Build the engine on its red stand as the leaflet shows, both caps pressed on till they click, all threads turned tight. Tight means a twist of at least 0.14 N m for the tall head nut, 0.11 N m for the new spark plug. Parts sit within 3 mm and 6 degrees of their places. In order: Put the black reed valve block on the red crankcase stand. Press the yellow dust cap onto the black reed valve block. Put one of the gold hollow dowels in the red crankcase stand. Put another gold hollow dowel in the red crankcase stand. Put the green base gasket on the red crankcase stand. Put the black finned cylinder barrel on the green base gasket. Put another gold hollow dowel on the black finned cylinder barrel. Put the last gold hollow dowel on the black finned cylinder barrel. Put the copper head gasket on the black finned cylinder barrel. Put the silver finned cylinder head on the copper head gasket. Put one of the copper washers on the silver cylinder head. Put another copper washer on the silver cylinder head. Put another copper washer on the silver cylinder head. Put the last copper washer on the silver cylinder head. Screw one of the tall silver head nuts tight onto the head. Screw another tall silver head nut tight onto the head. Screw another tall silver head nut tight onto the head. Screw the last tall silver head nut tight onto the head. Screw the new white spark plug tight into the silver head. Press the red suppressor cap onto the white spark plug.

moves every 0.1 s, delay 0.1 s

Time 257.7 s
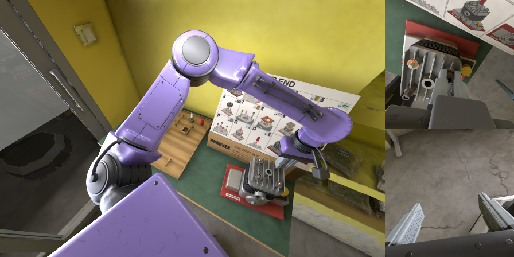C550 R523754148439557445432500574094e579642176 L581619303500600500595500467012e505539326 E548550

L500500500500575500500e498529519
L500500500500576500500
L500500500500577500500e499530515
L500500500500577500500
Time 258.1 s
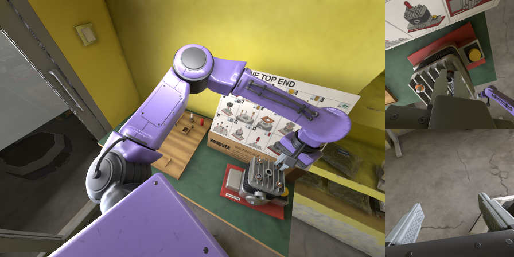C550 R523755148439557445432500574094e578642176 L581619303500600500541501409012e504548332 E548550

L500500500500577500500e500530512
L500500500500577500500
L500500500500577500500e501530509
L500500500500577500500
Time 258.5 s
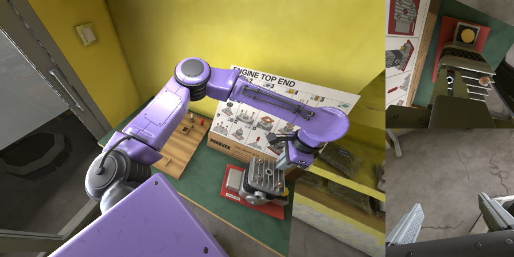C550 R523754148439557445432500574094e579642176 L581619303500600501457501410012e504557336 E548550

L500500500500577500500e501529506
L500500500500577500500
L500500500500577500500e502527503
L500500500500577500500e502527502
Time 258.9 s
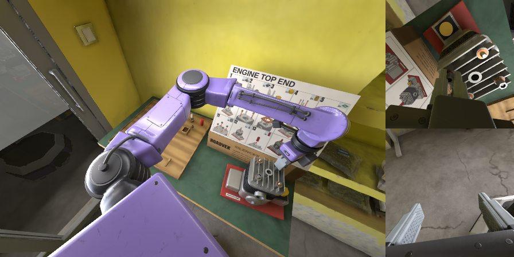C550 R523754148439557445432500574094e578642176 L581619303500600500404500473012e505565338 E548550

L500500500500577500500e503529501
L500500500500577500500
L500500500500577500500e504527498
L500500500500577500500e504527497
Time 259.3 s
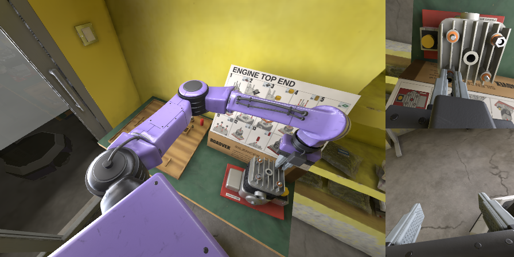C550 R523754148439557445432500574094e579642176 L581619303500600500417500555012e505574338 E548550

L500500500500576500500e504528496
L500500500500577500500
L500500500500570500500e504526494
L500500500500559500500
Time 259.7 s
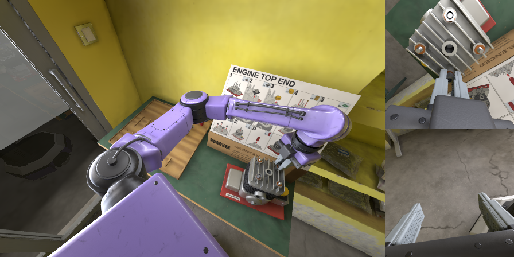C550 R523754148439557445432500574094e579642176 L581619303500600500487500599012e506582337 E548550

L500500500500542500500
L500500500500524500500
L500500500500511500510
L500500500500503500509
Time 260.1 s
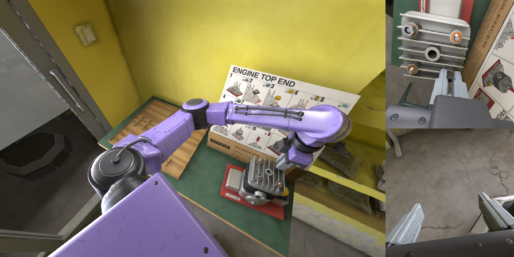C550 R523754148439557445432500574094e579642176 L581619303500600500540500591012e508588336 E548550

hold
hold
L500500500500493500500
L500500500500482500500e498496502
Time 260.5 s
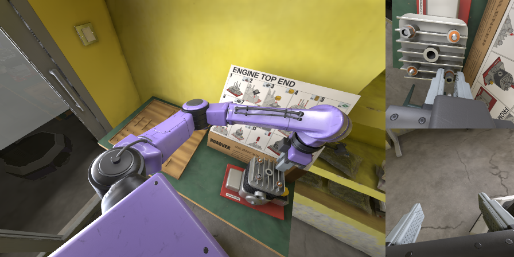C550 R523754148439557445432500574094e579642176 L581619303500600500543500590021e508588336 E548550

L500500500500464500500
L500500500500446500500e496484505
L500500500500433500500
L500499500500426500500e496475505
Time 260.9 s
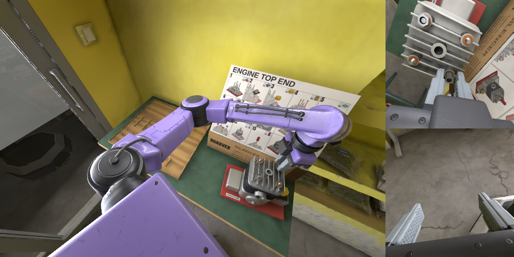C550 R523754148439557445432500574094e579642176 L581620303500600500503500600021e507585337 E548550

L499499501500423500500
L499499501500421500500e495474504
L500500500500421500500
L500500500500421500500e496473501
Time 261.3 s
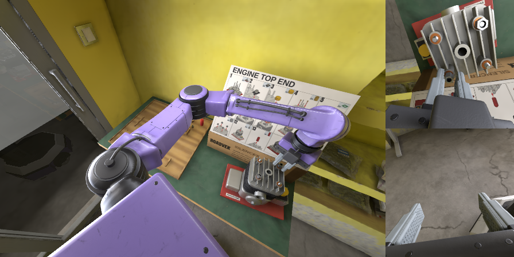C550 R523755148439557445432500574094e578642176 L581620304500600500427500568021e506577338 E548550

L500500500500422500500
L500499500500422500500e496473499
L500499500500422500500
L500499500500421500500e498474496
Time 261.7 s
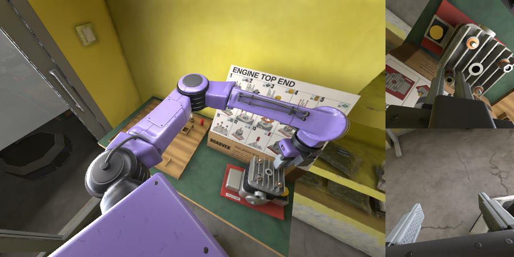C550 R523755148439557445432500574094e578642176 L581620303500600500401500488021e505568338 E548550

L500500500500421500500
L500500500500421500500e498474494
L500500500500422500500
L500499500500422500500e499474491
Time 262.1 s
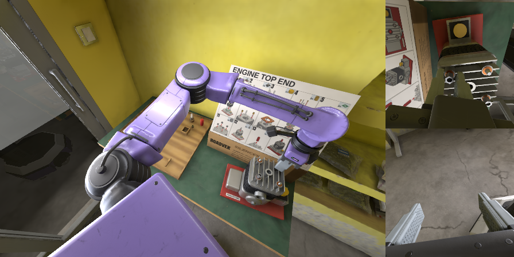C550 R523755148439557445432500574094e579642176 L581620303500600500446500416021e504559336 E548550

L500499500500422500500
L500499501500421500500e499474489
L500500500500421500500
L500500500500421500500e500474486
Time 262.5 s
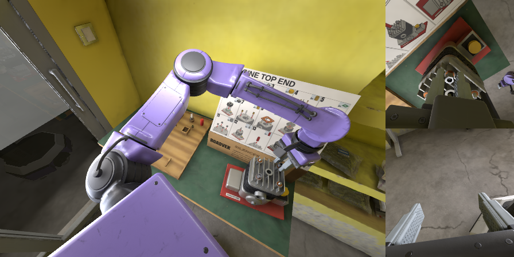C550 R523754148439557445432500574094e579642176 L581620303500600500529500404021e504550333 E548550

L500500500500422500500
L500499500500422500500e501473481
L500499500500428500500
L500499500500439500500e501480484
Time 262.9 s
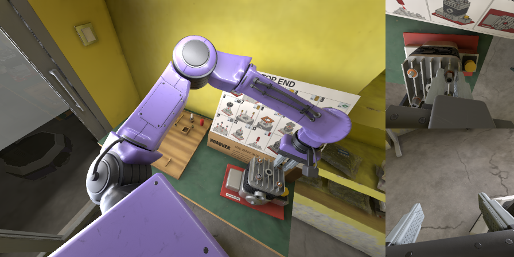C550 R523755148439557445432500574094e578642176 L581620303499600500592501461021e505541328 E548550

L500499501500457499500
L500500501500476499500
hold
L499500500500497500500
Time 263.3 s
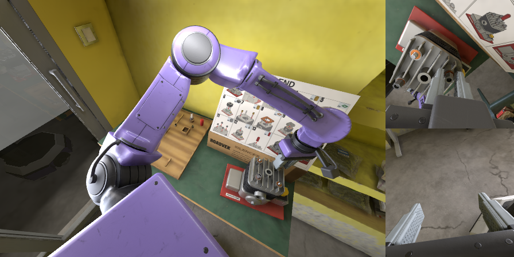C550 R523755148439557445432500574094e578642176 L581620304500600500600500507021e505536323 E548550

hold
hold
L500500500500500500479
hold
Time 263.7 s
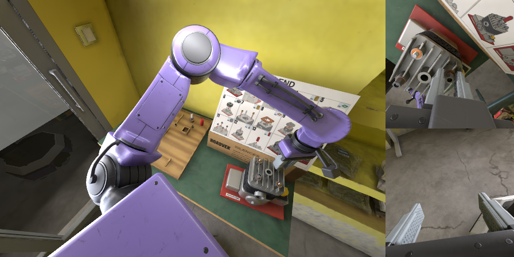C550 R523755148439557445432500574094e578642176 L581620303500600500600500508021e505535323 E548550

hold
hold
L500500500500502500500
L500500500500512500500
L500500500500526500500
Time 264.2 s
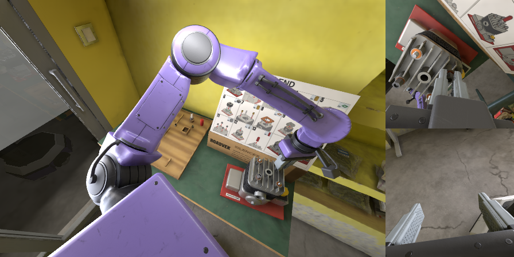C550 R523755148439557445432500574094e578642176 L581620303500600500600500507012e505535323 E548550

L500500500500546500500e499517514
L500500500500561500500
L500500500500572500500e499529521
L500500500500576500500
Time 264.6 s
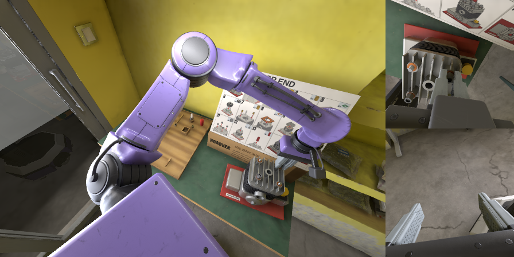C550 R523755148439557445432500574094e578642176 L581620303500600500591500458012e505539326 E548550

L500500500500578500500e500530518
L500500500500578500500e500529516
L500500500500578500500
L500500500500578500500e500528512
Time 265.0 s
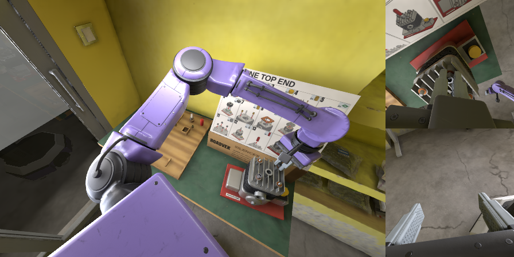C550 R523755148439557445432500574094e578642176 L581620303500600500527500404012e504548332 E548550

L500500500500578500500e501531511
L500500500500578500500
L500500500500578500500e501529508
L500500500500578500500
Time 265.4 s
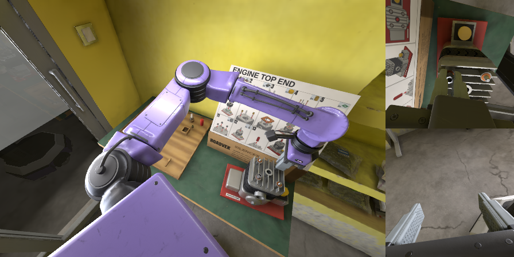C550 R523755148439557445432500574094e578642176 L581620303500600500444500417012e504557336 E548550

L500500500500578500500e500529506
L500500500500578500500
L500500500500579500500e502530503
L500500500500579500500
